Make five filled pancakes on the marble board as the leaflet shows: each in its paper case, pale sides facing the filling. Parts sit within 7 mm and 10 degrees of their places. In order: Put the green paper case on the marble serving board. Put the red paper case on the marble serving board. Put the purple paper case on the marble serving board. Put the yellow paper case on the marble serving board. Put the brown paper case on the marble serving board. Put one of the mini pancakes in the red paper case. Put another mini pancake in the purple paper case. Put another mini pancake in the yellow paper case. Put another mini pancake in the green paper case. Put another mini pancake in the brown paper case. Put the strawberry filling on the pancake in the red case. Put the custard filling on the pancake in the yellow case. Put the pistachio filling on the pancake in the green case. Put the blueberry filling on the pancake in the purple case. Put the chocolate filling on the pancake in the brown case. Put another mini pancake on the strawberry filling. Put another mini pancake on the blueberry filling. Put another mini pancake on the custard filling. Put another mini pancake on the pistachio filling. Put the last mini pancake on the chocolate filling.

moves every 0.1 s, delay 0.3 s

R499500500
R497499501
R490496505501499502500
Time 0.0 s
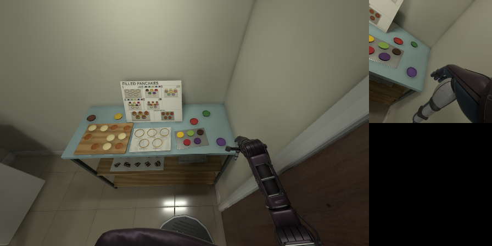C550 R565652334500600500527500596081t513490603i518589604m503590605r489590602l476588586e574619246

R477492512501498505500e498497513
R463486520502497508500e497493523
R449479527502496510500e495489532
R437472530502495512500e492485539
R427465529502493513500e489480546
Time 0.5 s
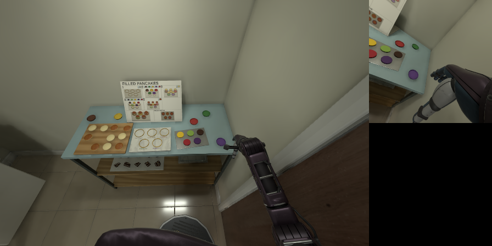C550 R561651336496600501526500597081t513490603i518589604m503590605r489590602l476588586e573619249

R421460525501492512500e488474549
R418457519499492510500e486466552
R420457512497492507500e484458553
R426459506496493504500e482452550
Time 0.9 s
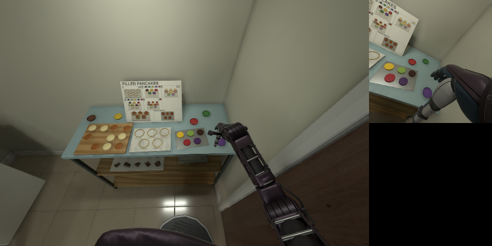C550 R536640347481598503519501598081t513490603i518589604m503590605r489590602l476588586e570613264

R435464500496495500500e480447546
R447469496496498496500e479443540
R461475495497501492500e478442533
R473479496498504490500e478442526
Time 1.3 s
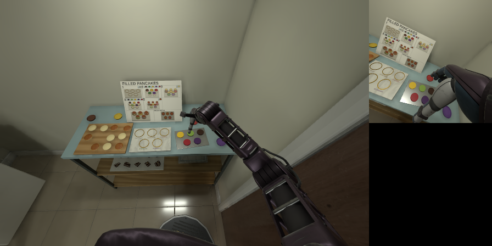C550 R504623353471596497508506600081t513490603i518589604m503590605r489590602l476588586e563597285

R485483498500506488500e478445519
R495484501501508488500e479451513
R501486503503509489500e482457508
R504487504503508491500e485464504
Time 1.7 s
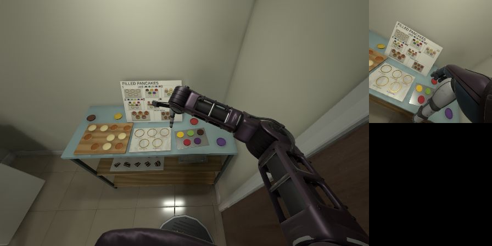C550 R487613352481598493510509599081t513490603i518589604m503590605r489590602l476588586e554573299

R506489504503507493500e489472503
R505492503503505495500e492482501
R503496501502503497500e496491500
hold
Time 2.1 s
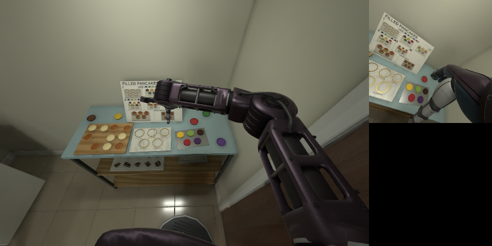C550 R488608353495600497522504597081t513490603i518589604m503590605r489590602l476588586e547556303

hold
R499499499
hold
hold
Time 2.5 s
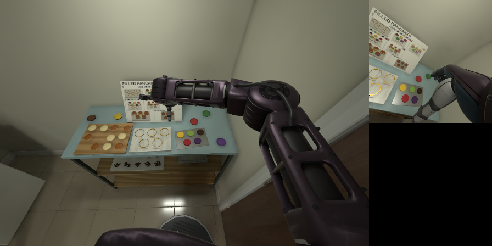C550 R489605354500600500528500596081t513490603i518589604m503590605r489590602l476588586e545550303

hold
hold
R498499498
hold
R499499498
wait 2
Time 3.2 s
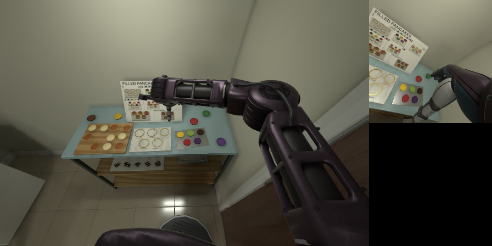C550 R489605354500600500527500596081t513490603i518589604m503590605r489590602l476588586e544550303

hold
B503503503
B510510509
B518520517
B526528525
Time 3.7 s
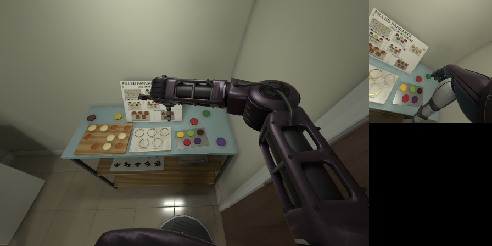C550 R489605354500600500527500596081t513490603i518589604m503590605r489590602l476588586e545550303

B533535531
B538541536
B541546539
B543548542
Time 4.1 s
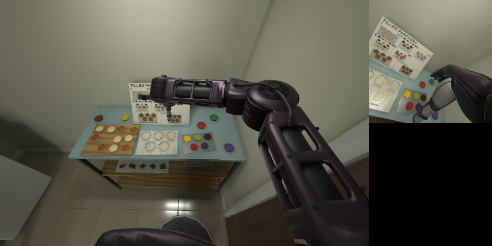C550 R488604355500600500527500596081t513490603i518589604m503590605r489590602l476588586e545550302

B544549543
B543548542
B541545539
B537540535
